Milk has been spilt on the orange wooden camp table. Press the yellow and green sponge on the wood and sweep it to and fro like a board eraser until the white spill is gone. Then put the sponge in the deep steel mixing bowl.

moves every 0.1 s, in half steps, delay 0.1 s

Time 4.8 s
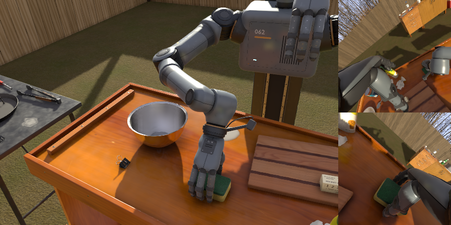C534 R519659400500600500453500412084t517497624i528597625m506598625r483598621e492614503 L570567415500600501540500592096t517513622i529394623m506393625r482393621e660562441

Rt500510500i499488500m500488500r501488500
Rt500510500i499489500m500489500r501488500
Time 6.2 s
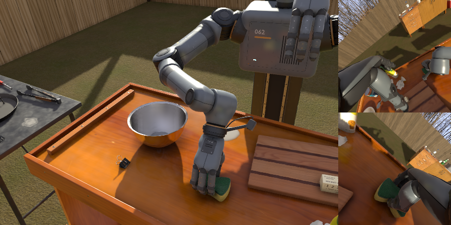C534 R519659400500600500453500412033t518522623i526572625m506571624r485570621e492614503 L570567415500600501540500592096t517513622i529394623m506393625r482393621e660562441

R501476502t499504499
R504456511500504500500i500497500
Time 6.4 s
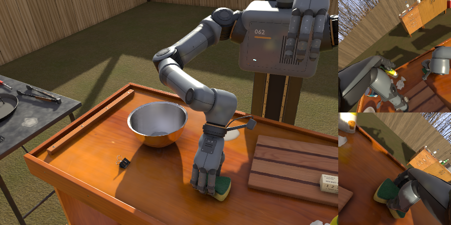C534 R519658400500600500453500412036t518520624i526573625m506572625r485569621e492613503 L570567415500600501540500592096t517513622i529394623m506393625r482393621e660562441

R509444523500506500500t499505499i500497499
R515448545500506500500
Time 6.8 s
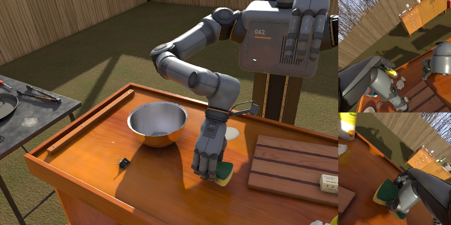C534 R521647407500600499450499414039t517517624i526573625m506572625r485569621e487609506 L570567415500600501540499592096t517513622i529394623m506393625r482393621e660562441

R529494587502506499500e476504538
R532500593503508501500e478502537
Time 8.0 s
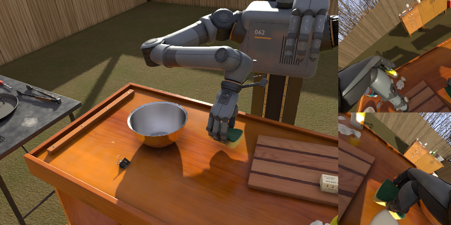C534 R535652444501600500441500419042t517515624i526574625m506572625r485569621e480611521 L570567415500600501540500592096t517513622i529394623m506393625r482393621e660562441

hold
R500504500
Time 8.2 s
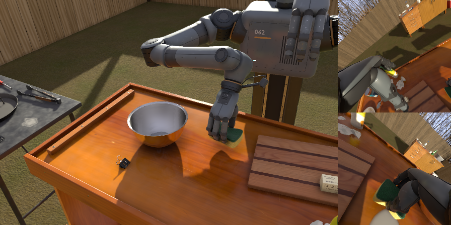C534 R535652444501600500441500419042t517515624i526574625m506572625r485569621e480611521 L570567415500600500540500592096t517513622i529394623m506393625r482393621e660562441

R498516501
R498532501
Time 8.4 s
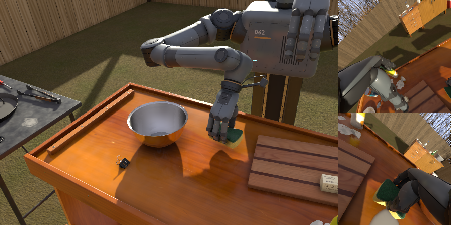C534 R535653444501600500442500419042t517515624i526574625m506572625r485569621e480612521 L570567415500600501540500592096t517513622i529394623m506393625r482393621e660562441

R499540505
R503538512
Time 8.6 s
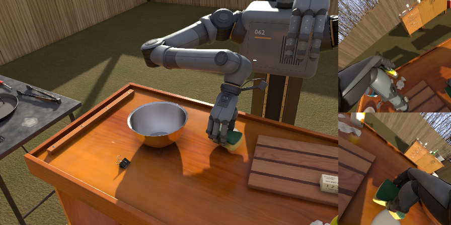C534 R535657445501600500441501419042t517515624i526574625m506572625r485569621e480613522 L570567415500600501540500592096t517513622i529394623m506393625r482393621e660562441

R517522536
R533508562e498510513
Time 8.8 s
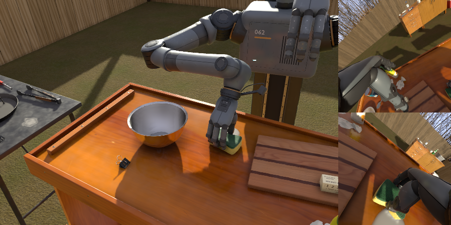C534 R535660446501600500441500419041t517516624i526575625m506572625r485569621e479614524 L570567415500600501540500592096t517513622i529394623m506393625r482393621e660562441

R544504581r500499500e498514513
R547504582501500502500e499498498
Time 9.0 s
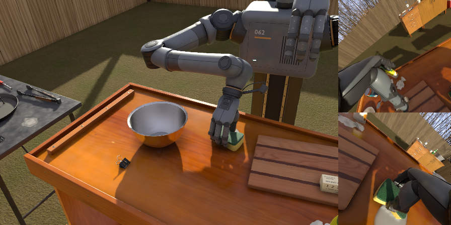C534 R539660454500600500441500419041t517516624i526575625m506573625r485569621e479615525 L570567415500600501540499592096t517513622i529394623m506393625r482393621e660562441

R535504563e499486491
R518502534r500498499e499486494
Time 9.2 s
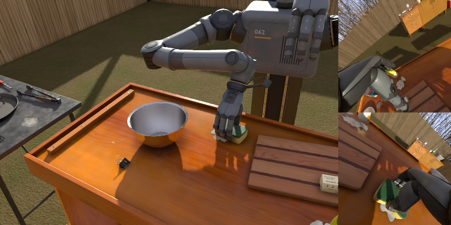C534 R544660462500600499442499419041t517516624i526575625m506573625r485570622e479614524 L570567415500600500540500592096t517513622i529394623m506393625r482393621e660562441

R491502494
R464502456
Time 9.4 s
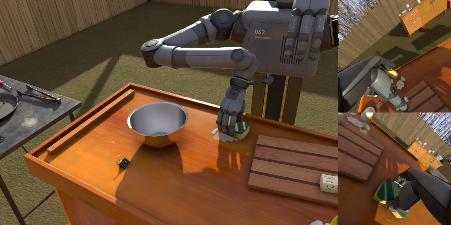C534 R545660464500600499442499419041t517516624i526575625m506573625r485571622e479612524 L570567415500600501540500592096t517513622i529394623m506393625r482393621e660562440

R445502433r500499500
R441502426
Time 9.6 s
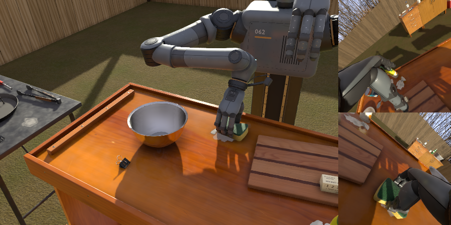C534 R540660458500600500442500419042t517515624i526574625m506572625r485570621e478611525 L570567415500600500540500592096t517513622i529394623m506393625r482393621e660562441

R452502440
R469502465
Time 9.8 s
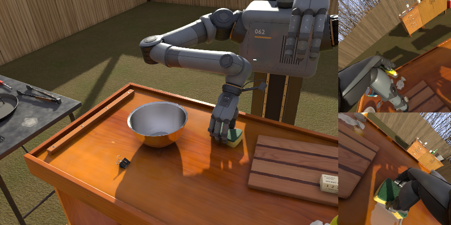C534 R534661451500600501441500419042t517515624i526574625m506572625r485571621e478610526 L570567415500600500540500592096t517513622i529394623m506393625r482393621e660562441

R495500510
R518500552
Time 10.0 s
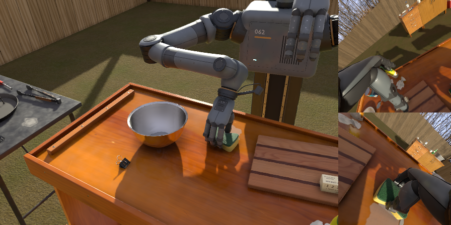C534 R532661449500600500441500419042t517515624i526574625m506572625r485571622e477609527 L570567415500600500540500592096t517513622i529394623m506393625r482393621e660562441

R531502579
R534502587
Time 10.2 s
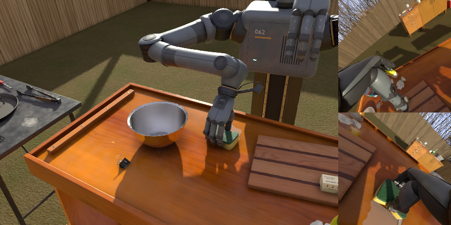C534 R535660455500600500441500419042t517515624i526575625m506573625r485572622e477609529 L570567415500600501540499592096t517513622i529394623m506393625r482393621e660562441

R530502573r500498499e496506516
R517502548
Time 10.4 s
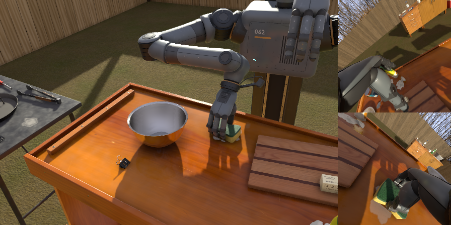C534 R538660464500600499441499419042t517516624i526575625m506573625r485572622e476609531 L570567415500600501540500592096t517513622i529394623m506393625r482393621e660562441

R492502502
R467502461r500499500
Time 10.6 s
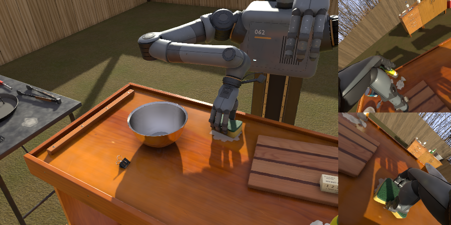C534 R539660468500600500442500419042t517516624i526575625m506573625r485572621e476609532 L570567415500600501540500592096t517513622i529394623m506393625r482393621e660562441

R450502437
R443502429
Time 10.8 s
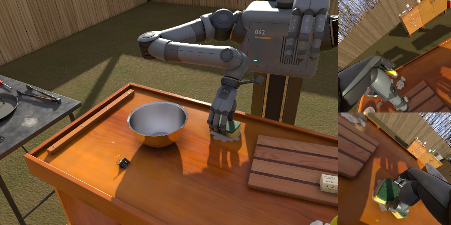C534 R535660462500600500441500419042t517515624i526574625m506572625r485572621e475608533 L570567415500600500540500592096t517513622i529394623m506393625r482393621e660562441

R450502437
R464502456
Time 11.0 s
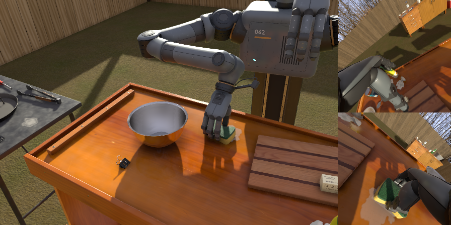C534 R529660455500600501441500419042t517515624i526574625m506572625r485572621e475607533 L570567415500600500540500592096t517513622i529394623m506393625r482393621e660562441

R495502499
R522502540
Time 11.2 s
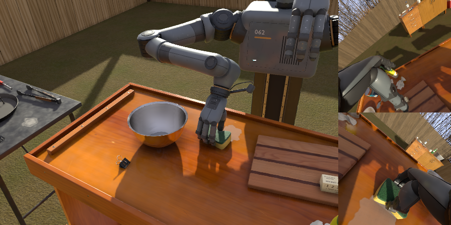C534 R526661452500600500441500419042t517515624i526574625m506572625r485572621e475607533 L570567415500600500540500592096t517513622i529394623m506393625r482393621e660562441

R539502568
R544502581r500499499
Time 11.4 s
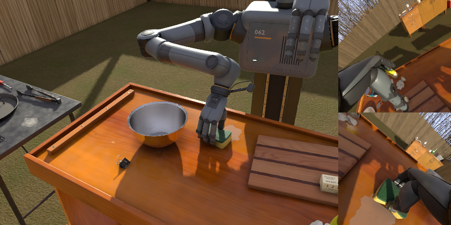C534 R529660457500600500441500419042t517516624i526575625m506573625r485573621e475606535 L570567415500600501540499592096t517513622i529394623m506393625r482393621e660562441

R543498575
R532488558
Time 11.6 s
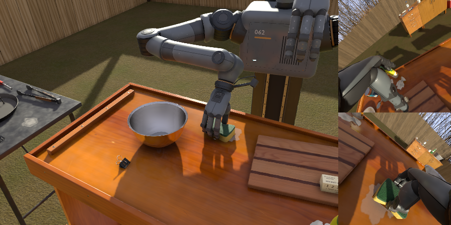C534 R534660466500600500441499419042t517516624i526575625m506573625r485573621e475606536 L570567415500600501540500592096t517513622i529394623m506393625r482393621e660562441

R516458530r500499500e495448496
R498426508r500500501e497420502 Le500500500
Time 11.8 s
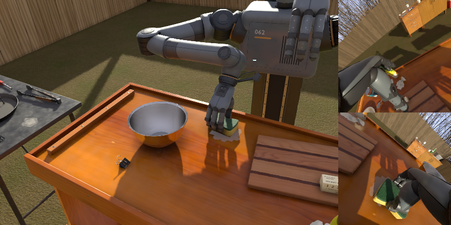C534 R537658471500600500441500419042t517516624i526575625m506573625r485574621e474601536 L570567415500600501540500592096t517513622i529394623m506393625r482393621e660563441

R476412496r500499500
R460412492r500499500
